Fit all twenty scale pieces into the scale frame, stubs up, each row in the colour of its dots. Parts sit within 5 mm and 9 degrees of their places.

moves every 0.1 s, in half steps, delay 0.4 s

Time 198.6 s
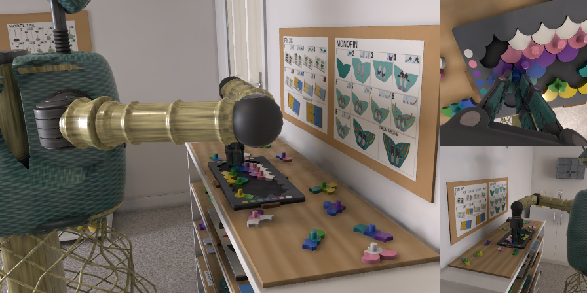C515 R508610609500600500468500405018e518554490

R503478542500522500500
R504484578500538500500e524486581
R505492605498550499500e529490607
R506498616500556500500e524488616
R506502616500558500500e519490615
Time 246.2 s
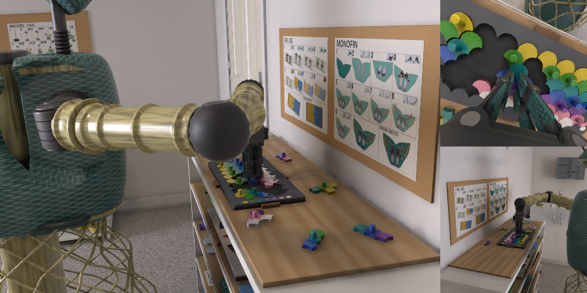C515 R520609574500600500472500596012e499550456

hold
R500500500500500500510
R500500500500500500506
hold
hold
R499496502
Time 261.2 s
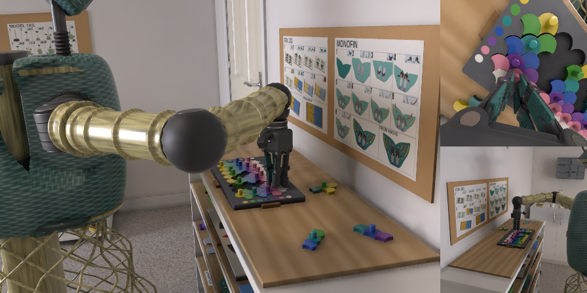C515 R536610553500600500441500581012e488551443

hold
R500494500
R500488500
R499480502
R499472502e501492502
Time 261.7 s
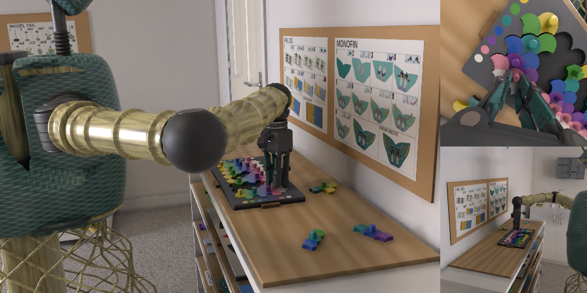C515 R536610553500600500441500581018e488551443

R504470493498502499512e499498498
R514472479500506500500e490494491
R531478455500512500500e479496480
R550484424500520500500e467498470
R563490405500526500500e460500464
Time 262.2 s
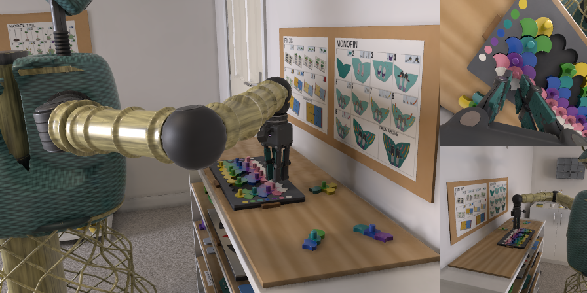C515 R536605553500600500441500581018e488550443

R566494400500528500500e465506470
R566494400498528499500e468504473
R566496400498528499500e473502478
R566498400498528499500e479502484
R566498400498528499500e485506488
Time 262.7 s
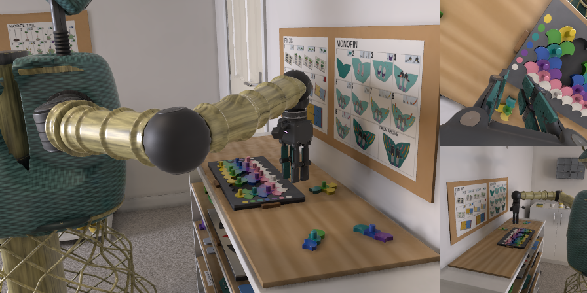C515 R548600535500600500456500590030e481549437

R568502402499528498500e488504491
R568504402499526498500e491504494
R566508400499526498500e497506497
R566516400499528498500e502508501
R555524418498524499500
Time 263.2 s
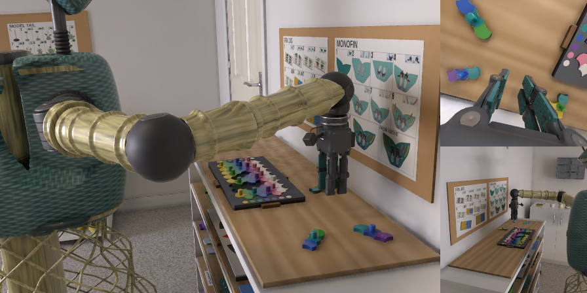C515 R566600507499600500481499598030e474551432

R534530449498514499500
R516522478499506498500
hold
hold
hold
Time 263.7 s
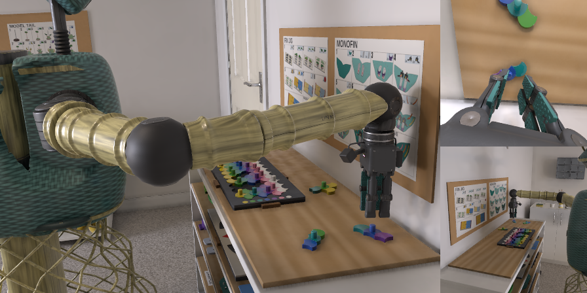C515 R583604482499600501504499600030e474552432

hold
hold
hold
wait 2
R499508502
R499518502
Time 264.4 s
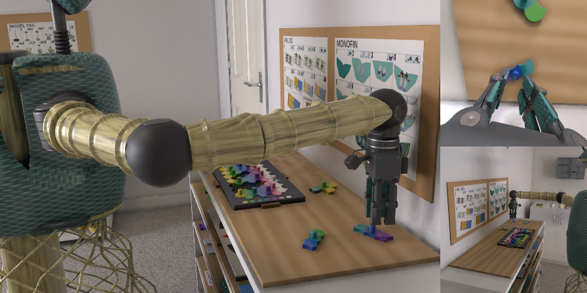C515 R584607480500600500506500600030e474553432

R500522500
R500520500500500500492
R499514502
R499508502500500500474
hold
hold
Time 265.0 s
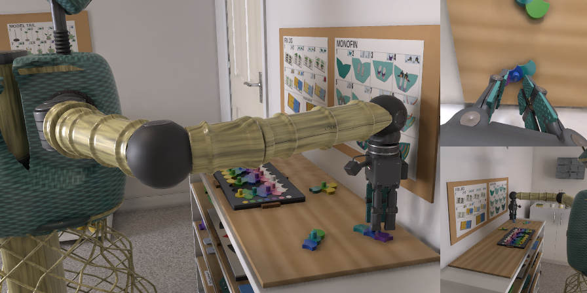C515 R584610480500600500506500600030e474553432

hold
R499498502
R499490502
R499480502
R498468501
R497460503e500496500
R490456516498492499500
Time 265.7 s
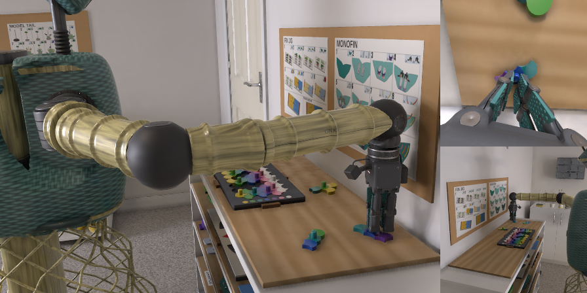C515 R584612480500600500506500600012e474554432

R475462532498480499500
R452472562500460500500
R431484587501442502500
R423490599499434502500e491504494
R420492603501432502500
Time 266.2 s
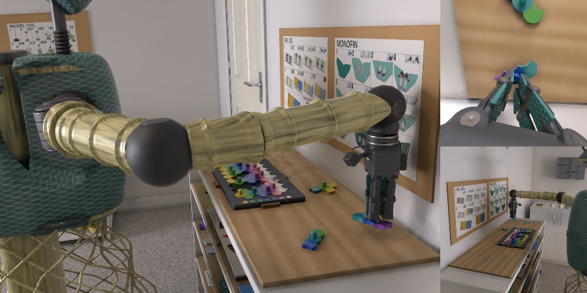C515 R583604481500600500503500600012e474552432

R421496601501434502500
R422496603501434502500
R422498603501432502500e517500513
R423498601501434502500e522506516
R421502601501434502500
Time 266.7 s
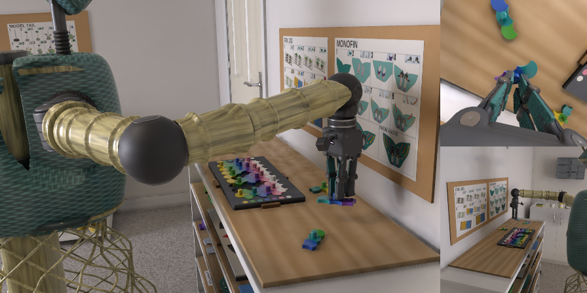C515 R566599503501600499453501588012e471551430

R421502601501434502500
R420504603501434502500e537496531
R420504603501432502500e543502534
R423508601501432502500e548496544
R426508596501438502500e550496547
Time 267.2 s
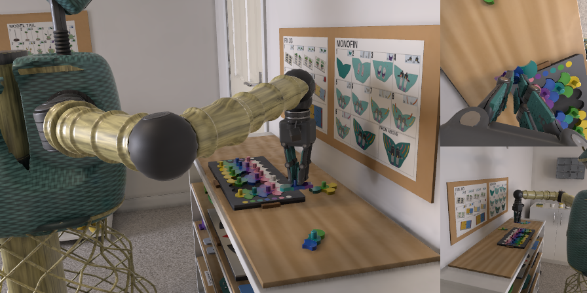C515 R545599531501600499410501544012e476550433

R446508570502456501500
R471508540502476501500
R488522515501488502500
R498528506
R499518502
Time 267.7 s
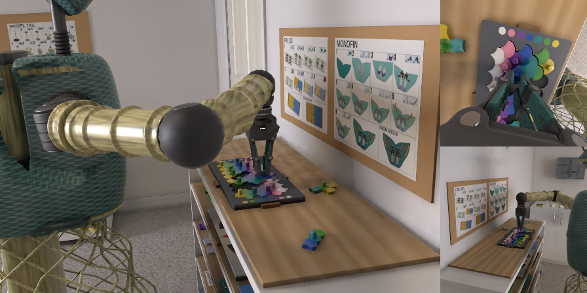C515 R524601558500600499401500483012e488549444

hold
hold
hold
hold
R499504502
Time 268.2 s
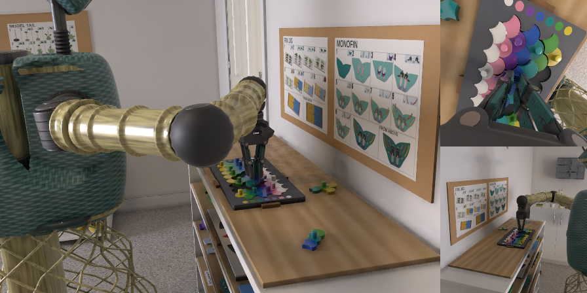C515 R520606563499600500404499472012e491550447

R499510502
R499512502
R499510502
R499506502e501512498
R500506500
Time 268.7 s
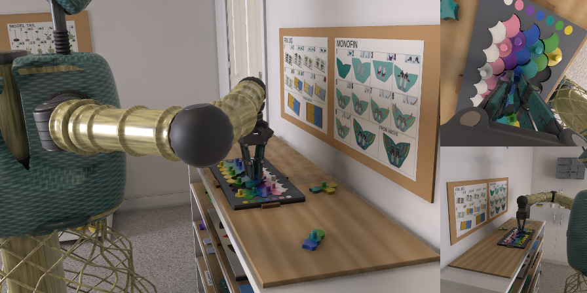C515 R520606563500600500404500472012e491550447

R500508500
R500508500
hold
hold
hold
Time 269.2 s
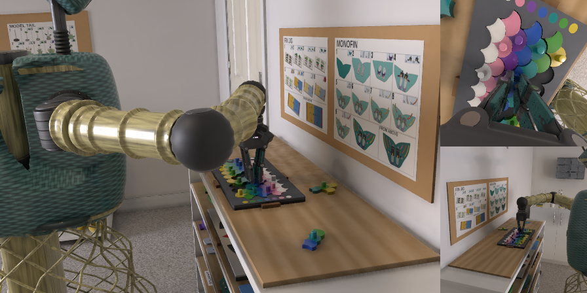C515 R520609563500600500404500472012e491552447

R499500502500500500510
R499500502500500500506
hold
hold
R500496500
R499488502
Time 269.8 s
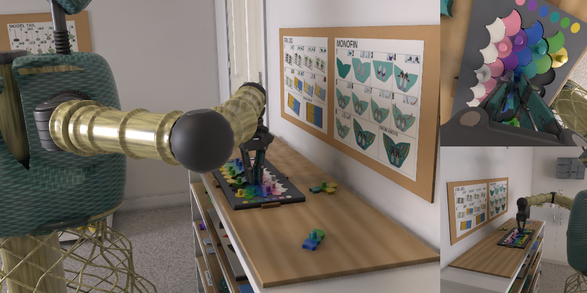C515 R520610563500600500404500472015e491552447

R499480502
R499472502
R509468498500500500512
R526470497500502500500
R557476495e507496506
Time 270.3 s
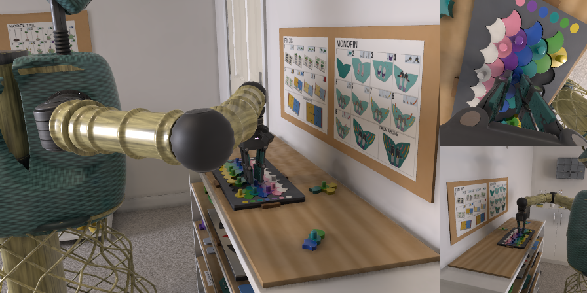C515 R520609563500600500404500472018e491552447

R593486492e515504514
R617496490500502500500e520500524
R623500488e524502527
R623504488499502498500e528508533
R623512488499502498500e530508535
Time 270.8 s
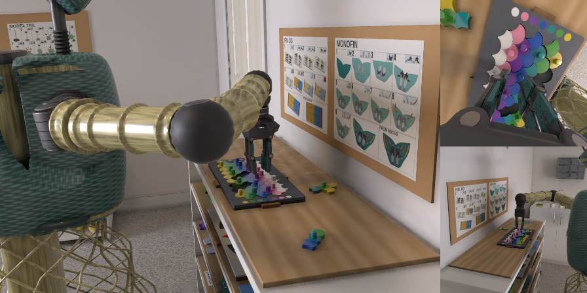C515 R526601562500600500404500473030e492549448

R602524490
R564530494501502498500
R530522498
R508510500
hold
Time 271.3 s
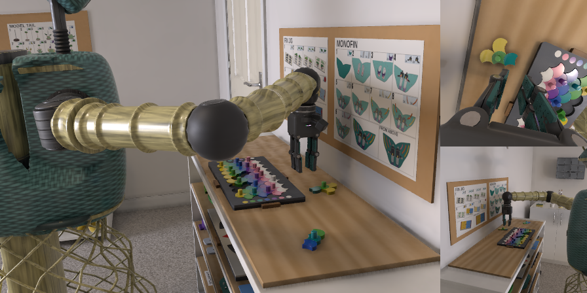C515 R559602559499600500403499474030e499550456

R499500502499500498500
hold
hold
R500508500
R500518500
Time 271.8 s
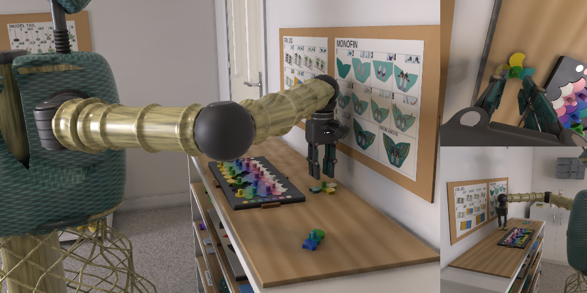C515 R568606558499600500403499475030e501551458

R499524502
R499520502500500500492e499516498
R499514502
R500506500500500500470
R500500500
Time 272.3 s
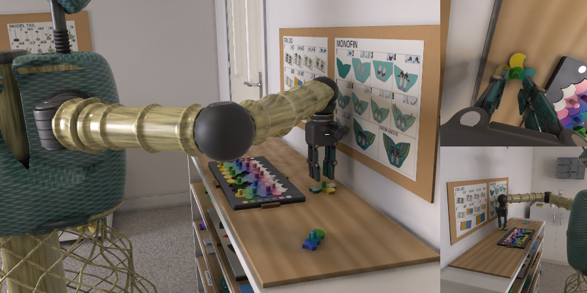C515 R568608558500600500403500475030e501552459

hold
hold
R499498502
R499492502
R499482502
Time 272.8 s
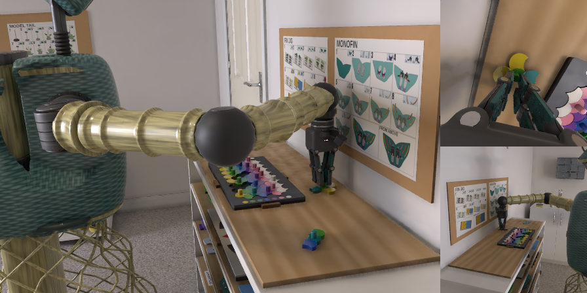C515 R568612558500600500403500475012e501554459

R500468500
R498460501
R491460502500510500500e495488495
R484466500500522500500e494490492
R468480497500542500500e488490484
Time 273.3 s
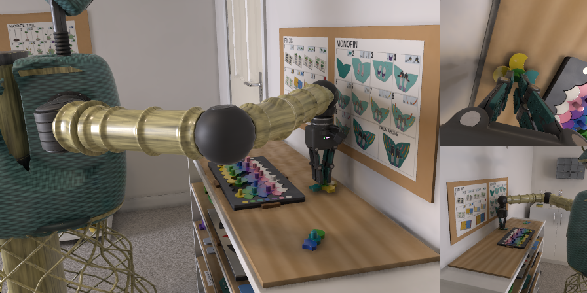C515 R568609558500600500403500475012e501553459

R455490498500562500500e483492479
R449494497500570500500e483498479
R447494496499570502500e483498479
R447496496499570502500e481492478
R449496499499572502500e482492481
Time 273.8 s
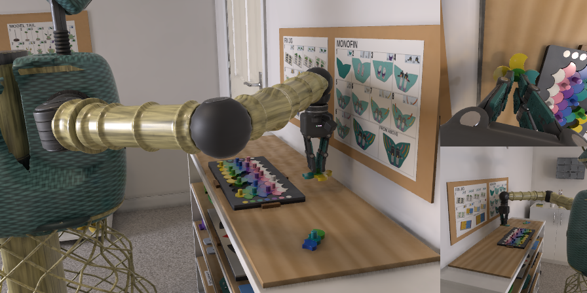C515 R563601557500600500400500499012e499549457

R449496499499572502500e484500481
R449496497500570500500e482496481
R449500497500570500500e482496481
R449500499499570502500e484494483
R449498499499572502500e484496483
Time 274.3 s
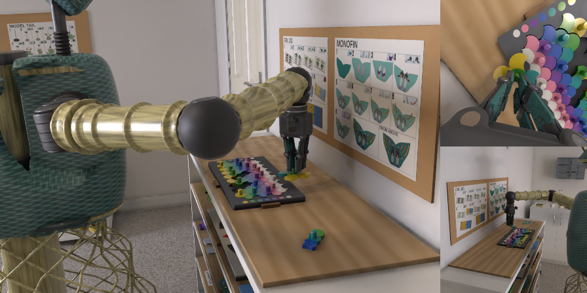C515 R549600557500600500422500562012e494548451

R449500499500572500500e484500483
R449502497500570500500e484500483
R447502496499570502500e483494485
R447502498499570502500e484498483
R449502499500570500500
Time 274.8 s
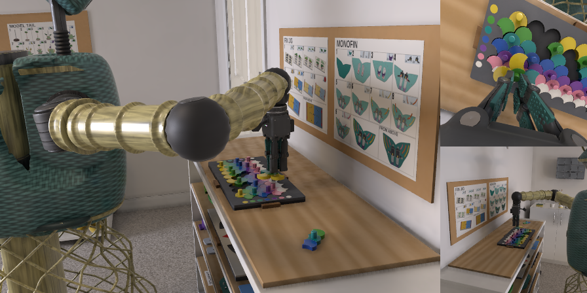C515 R535600556500600500478500597012e489547446

R449504497500570500500
R451504497499566502500e485498486
R465504499499548502500e491504489
R482508499500528500500
R494518500
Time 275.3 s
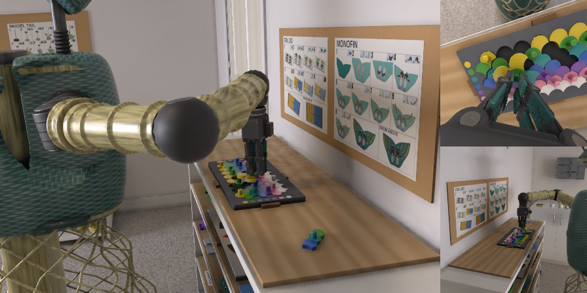C515 R520601555501600500543500590012e485546441

R498524501
R499518502
hold
hold
hold
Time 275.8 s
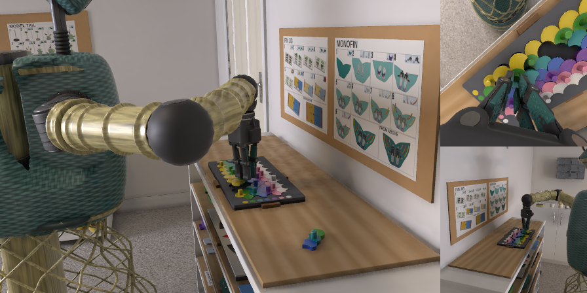C515 R514604555500600500569500572012e482546439

R500502500
R500506500
R500508500
R499508502
R499508502
R500508500
